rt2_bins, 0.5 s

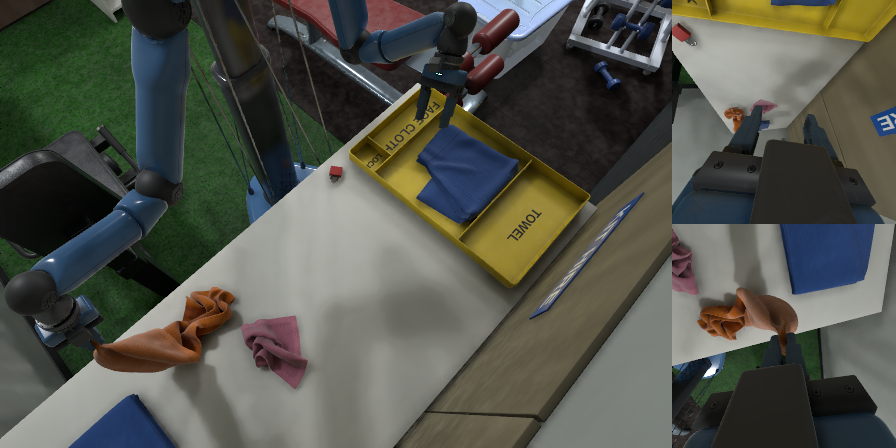R 302 -733 326, 10 -19 -98, -2 -98 19, 11. L 456 176 357, 29 -56 -77, 95 9 29, 60. Base. Camera 781 -435 1206, -32 26 -91, 70 71 -4

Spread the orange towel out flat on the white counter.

0 135 139 175 88 113 136 239 128 128 128 128 128 128 92 128 128 128
